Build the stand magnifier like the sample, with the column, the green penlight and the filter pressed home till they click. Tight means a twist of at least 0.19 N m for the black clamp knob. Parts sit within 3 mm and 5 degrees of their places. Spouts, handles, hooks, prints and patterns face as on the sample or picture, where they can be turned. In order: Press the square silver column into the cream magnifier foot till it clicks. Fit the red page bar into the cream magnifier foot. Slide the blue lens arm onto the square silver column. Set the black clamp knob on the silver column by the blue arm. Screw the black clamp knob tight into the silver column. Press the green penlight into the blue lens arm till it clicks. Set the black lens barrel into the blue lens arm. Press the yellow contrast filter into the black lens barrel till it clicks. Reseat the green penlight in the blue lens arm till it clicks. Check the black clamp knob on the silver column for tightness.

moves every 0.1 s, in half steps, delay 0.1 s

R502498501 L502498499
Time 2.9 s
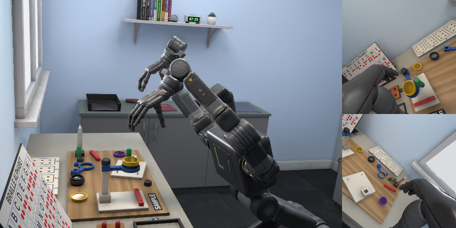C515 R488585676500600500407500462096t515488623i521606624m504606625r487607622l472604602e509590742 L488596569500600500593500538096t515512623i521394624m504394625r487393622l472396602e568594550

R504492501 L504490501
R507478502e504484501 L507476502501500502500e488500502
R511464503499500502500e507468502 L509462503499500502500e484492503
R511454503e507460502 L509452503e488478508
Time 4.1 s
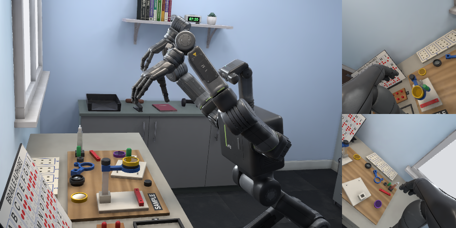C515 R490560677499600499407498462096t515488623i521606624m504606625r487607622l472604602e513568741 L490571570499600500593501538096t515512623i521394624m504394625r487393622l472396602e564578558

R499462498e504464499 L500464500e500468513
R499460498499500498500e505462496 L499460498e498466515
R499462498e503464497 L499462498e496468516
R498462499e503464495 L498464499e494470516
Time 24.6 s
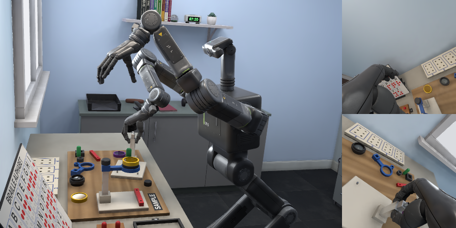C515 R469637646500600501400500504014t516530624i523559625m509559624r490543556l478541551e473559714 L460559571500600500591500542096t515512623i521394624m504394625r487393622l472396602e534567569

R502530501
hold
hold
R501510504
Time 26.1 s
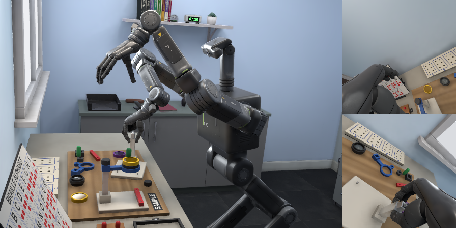C515 R469636646500600502400500504016t516529625i524560626m507560626r490543556l478541551e473558714 L460559571500600500591500542096t515512623i521394624m504394625r487393622l472396602e534567569

R502490501t500499500i500502500m500502500
R501490502t500499500i500502500m500502500
R501478502t500495499i500506499m500507499r500499501l500499501
R503460503t500493499i500508499m500508499r500499502
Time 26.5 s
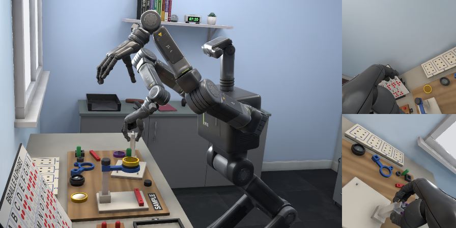C515 R469634646500600502400500504021t515527625i524563626m507563626r490543556l478541551e474557716 L460559571500600500591500542096t515512623i521394624m504394625r487393622l472396602e534567569

R501432504500498500500t500495500i500507500r500498506l500499504e519470521
R492418507500494500500t500499500r500499505e521468534
R460446518500486500500i499501500l501499506e504494555
R424490533500478500500t500502500i499500500r500500502e486526573
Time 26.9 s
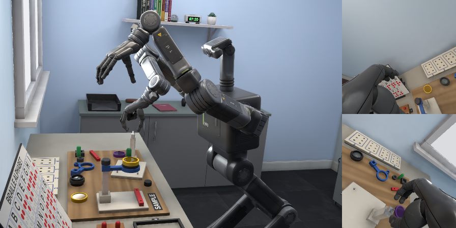C515 R467619647500600502400500500033t515522624i524570625m507570625r490541561l478540555e476552723 L460559571500600500591500542096t515512623i521394624m504394625r487393622l472396602e534567569

R408526542500474500500r500500502l501499504e479546577
R410542542498474501500r500500502e480554573
R415550538498472501500r500500502e484556563
R419554537498472501500r500500502e488556556
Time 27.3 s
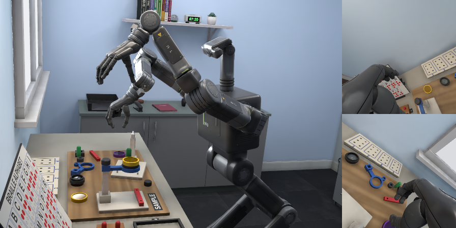C515 R448626655500600501402501481032t516523624i524570625m507570625r490541564l479539559e472563739 L460559571500600500591500542096t515512623i521394624m504394625r487393622l472396602e534567569

R422562534499474502500e489556547
R428570532499474502500e491554538
R441578526498474501500
R454582520498476501500
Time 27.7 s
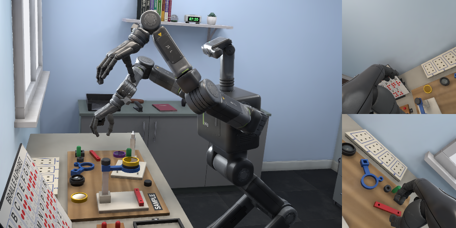C515 R431640662500600501408500462032t516523624i524570625m507570625r490541565l479539560e470575748 L460559571500600500591500542096t515512623i521394624m504394625r487393622l472396602e534567569

R474572512498482501500
R491554505498488501500
R502528499
R504508499
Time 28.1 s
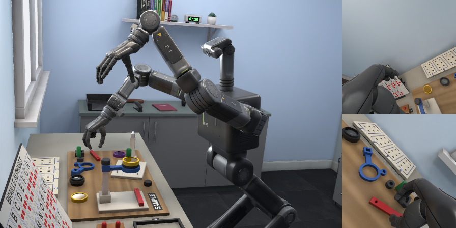C515 R426655664500600500413500451032t516523624i524570625m507570625r490541565l479539560e469582749 L460559571500600500591500542096t515512623i521394624m504394625r487393622l472396602e534567569

R504498499501500502500
hold
hold
R501512498t499502500i500498500m499498500e497498490
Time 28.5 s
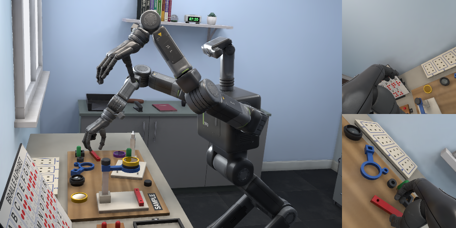C515 R426655664500600500413500450032t516523624i524570625m507570625r490541565l479539560e469582749 L460559571500600500591500542096t515512623i521394624m504394625r487393622l472396602e534567569

R501528496499502498500t500503500i500499500m499499500
R501532496t500501500i500499500m500499500
R502528499t500504500i500498500m500498500
R502514499t501510498i500495499m500495499r500500498l500501498
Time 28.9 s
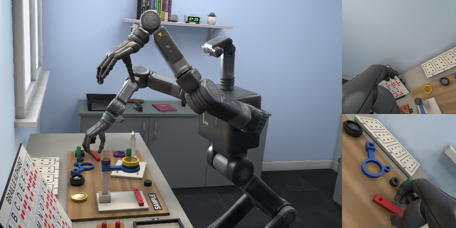C515 R426661664501600500413500451028t515526624i524569625m506569625r490541565l479539560e467585747 L460559571500600500591500542096t515512623i521394624m504394625r487393622l472396602e534567569

Rt500502500i500499500m500499500r500500501l500501500
Rt500496501m500502501l500500501
Rt499494501i500502501
Rt500500501i500499500m500498500
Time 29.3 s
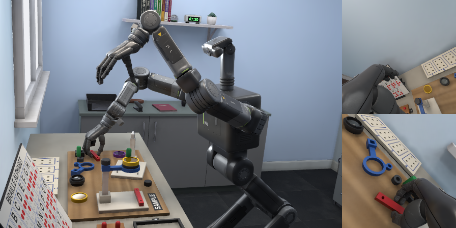C515 R426662664500600500413500451025t515528624i524567625m506568625r490541566l478539560e467585747 L460559571500600500591500542096t515512623i521394624m504394625r487393622l472396602e534567569

Rt500505500i500495500m500495500
R500500500m500495500
Rt500505500i500495500m500495500
Rt500504500i500495500m500495500
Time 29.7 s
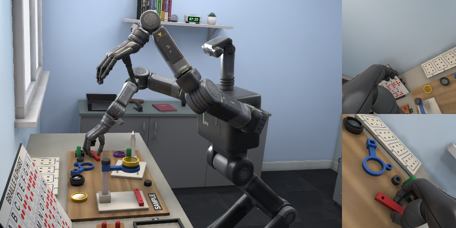C515 R425663664501600500413500451017t515531624i524563625m506563625r490541566l478539560e467585747 L460559571500600500591500542096t515512623i521394624m504394625r487393622l472396602e534567569

Rt500505500i500495500m500495500
Rt500501500i500499500m500499500
Rt500506498i499498499m500498498r500500499l500500499
Rt501512496i499496498m500496497r500500497l501500497
Rt501514495i499494498m500494497
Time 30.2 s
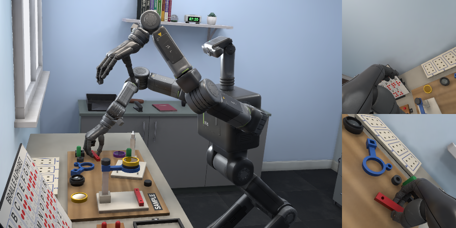C515 R425663664500600500413500451013t515533625i523560625m506561625r490541566l478539559e467585747 L460559571500600500591500542096t515512623i521394624m504394625r487393622l472396602e534567569

R504494499r500500497l501501497
R507482496500496500500i499493498m499493498r500500497l501500497
R512468490501490502500r500500497l500500498
R527466473501480502500r500500497l500500498
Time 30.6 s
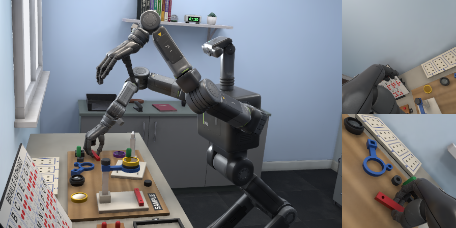C515 R426661663500600500414500449011t515534624i524560625m506560625r490541561l479539555e468584747 L460559571500600500591500542096t515512623i521394624m504394625r487393622l472396602e534567569

R544470453500470500500
R552476443500466500500i499494498r500501497l500501498e493482471
R555482440500466500500e492482467
R555484440500466500500e493488464
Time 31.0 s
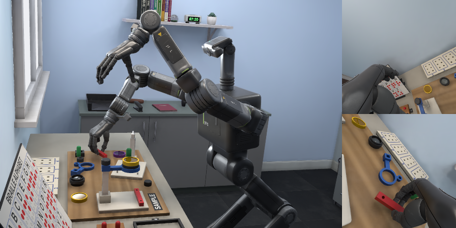C515 R435655653500600500427500432011t515534624i523560625m506560625r490541558l479540553e467580742 L460559571500600500591500542096t515512623i521394624m504394625r487393622l472396602e534567569

R555484440500464500500r500501498l500501498e492492465
R556488442500464500500e490494461
R556490442499466498500e492496459
R556490442500466500500e493494456
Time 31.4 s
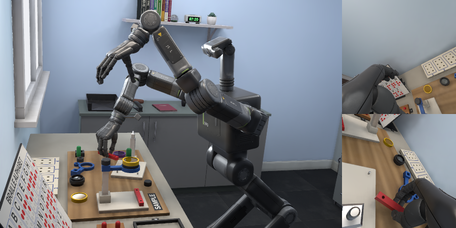C515 R447653640500600500448500415011t515534624i523560625m506560625r490542556l478541551e465578734 L460559571500600500591500542096t515512623i521394624m504394625r487393622l472396602e534567569

R556490442500466500500e494496454
R556490442500466500500e494500454
R555494440498464501500e495504449
R556500442498464499500
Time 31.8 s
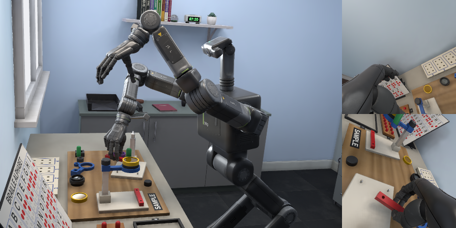C515 R459651627500600501472500404011t515534624i523560625m506560625r490542556l478541551e464578723 L460559571500600500591500542096t515512623i521394624m504394625r487393622l472396602e534567569

R550502445500468500500
R537516462500476500500
R523526479500484500500
R510518493
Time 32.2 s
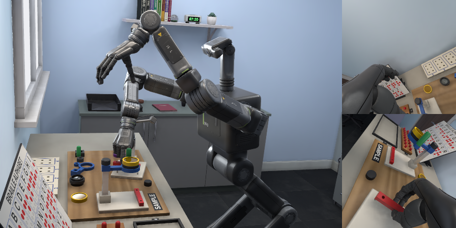C515 R468654616500600501493501400011t515534624i523560625m506560625r490542556l478541551e464582715 L460559571500600500591500542096t515512623i521394624m504394625r487393622l472396602e534567569

R504504499498498501500
hold
hold
hold
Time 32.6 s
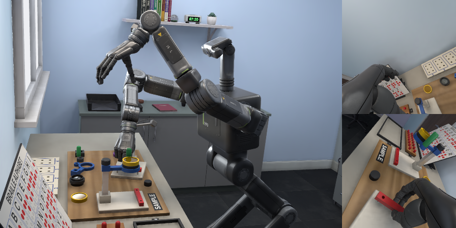C515 R469655616500600500495500400011t515534624i523560625m506560625r490542556l478541551e463583714 L460559571500600500591500542096t515512623i521394624m504394625r487393622l472396602e534567569

hold
R501500502498498499500
R499502502496496499500
R499504502496496499500
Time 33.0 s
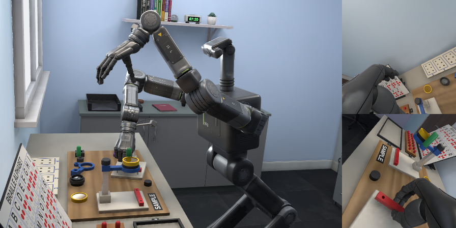C515 R469656616500600498497498400011t515534624i523560625m506560625r490542556l478541551e463584715 L460559571500600500591500542096t515512623i521394624m504394625r487393622l472396602e534567569

R501506502
R501508502
R501508502t500512497m500494497r499501500
R502508501
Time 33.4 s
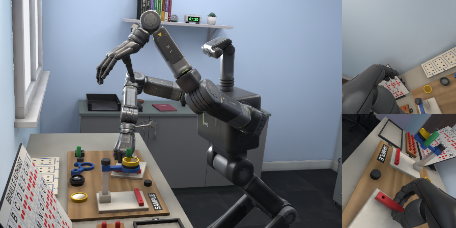C515 R468658616501600497498497400011t515534624i523560625m506560625r490542556l478541551e463586716 L460559571500600500591500542096t515512623i521394624m504394625r487393622l472396602e534567569

R502510501
R502508501
hold
R501498502
hold
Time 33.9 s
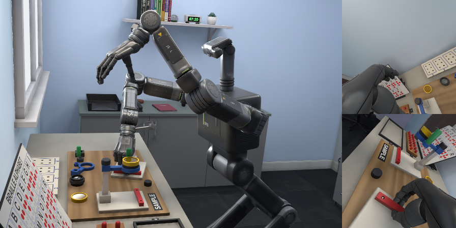C515 R468659616501600497498497400011t515534624i523560625m506560625r490543556l478541551e463587715 L460559571500600500591500542096t515512623i521394624m504394625r487393622l472396602e534567569

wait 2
R502498501
hold
Rt500506498i500497499m500497499
R502500501t501500500i500500501m500499500
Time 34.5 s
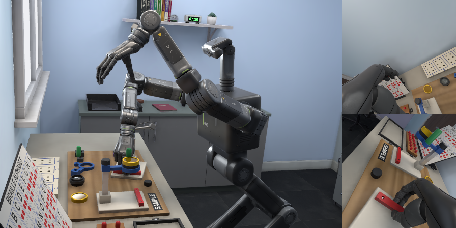C515 R468659616501600497498497400012t515534625i523560625m506560625r490543556l478541551e463587715 L460559571500600500591500542096t515512623i521394624m504394625r487393622l472396602e534567569

Rt500499500i500501500m500501500
R502498501t500498500i500501500m500502500
R501496502t500498500i500502499m500502499
R501494502t500497500i500503500m500503500
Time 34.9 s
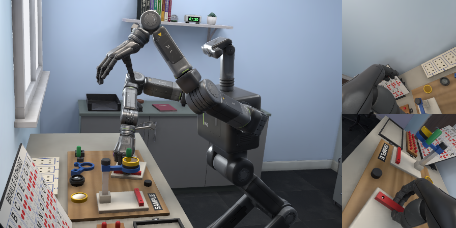C515 R469659616501600498498498400015t515532624i524562626m506562625r490543556l478541551e463587715 L460559571500600500591500542096t515512623i521394624m504394625r487393622l472396602e534567569

R500484500t500491500i500508500m500508500r500499502l500500502
R500472500500504500500t500487500i500513500m500512500r500498506l500499503
R494466502500514500500i500510500r500499505l501498506
R484472501500526500500
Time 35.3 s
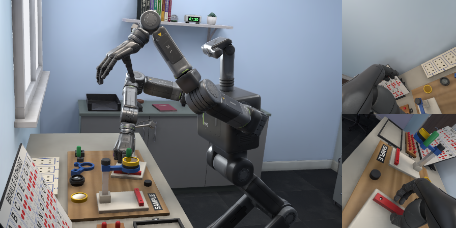C515 R468655616501600497495498400036t515521625i524573626m506572625r490541560l478541554e463584716 L460559571500600500591500542096t515512623i521394624m504394625r487393622l472396602e534567569

R475478499500534500500i500501500r500500502l500500503
R468484499501536502500r500500502l500500502
R466486498501536502500r500500502e505480490
R468488497500536500500r500500502e506480486
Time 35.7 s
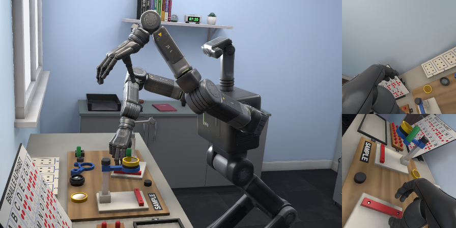C515 R462651615500600498471498404042t515518625i524575626m506575625r490541563l478539558e464579715 L460559571500600500591500542096t515512623i521394624m504394625r487393622l472396602e534567569

R468490497500536500500l501500501
R466490498500536500500r500500501
R466492498500536500500r500499501
R466492500500536500500t500501500
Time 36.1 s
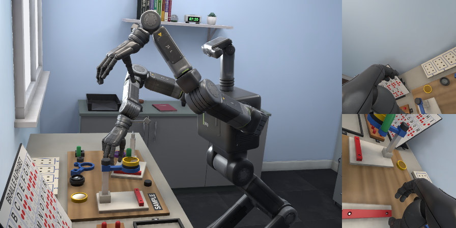C515 R454649614500600498446498416042t515518625i524575626m506575625r490541565l479539559e465577711 L460559571500600500591500542096t515512623i521394624m504394625r487393622l472396602e534567569

R466492500500536500500r500499501
R466492498501534502500
R466494498502534501500e507492469
R466494500502536499500
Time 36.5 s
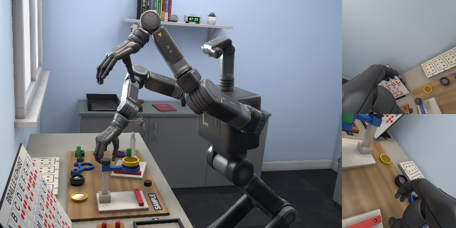C515 R446648614499600499425498434042t515518625i524575626m506575625r490540566l479539559e466576706 L460559571500600500591500542096t515512623i521394624m504394625r487393622l472396602e534567569

R466492500500536500500
R466494500500536500500
R464494498500536500500
R466494498500534500500
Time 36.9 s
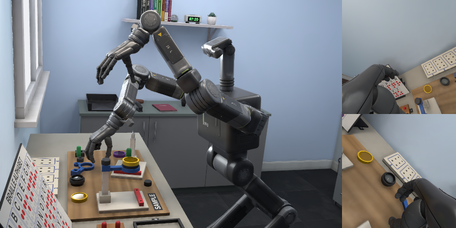C515 R438647613500600499410499457042t515518625i524575626m506575625r490540566l479539559e468577700 L460559571500600500591500542096t515512623i521394624m504394625r487393622l472396602e534567569

R466496500500534500500
R466496500500536500500e511506459
R466496498500536500500e513506454
R464496498501536502500
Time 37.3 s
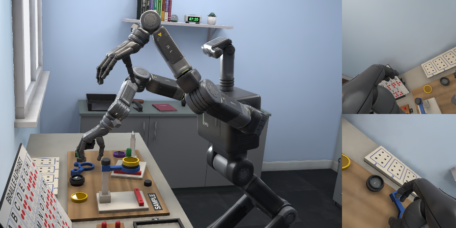C515 R430647613500600500402500482042t515518625i524575626m506575625r490540566l479539559e470578692 L460559571500600500591500542096t515512623i521394624m504394625r487393622l472396602e534567569

R465498500500536500500
R465498500500534500500
R466500500500534500500
R466502498500536500500
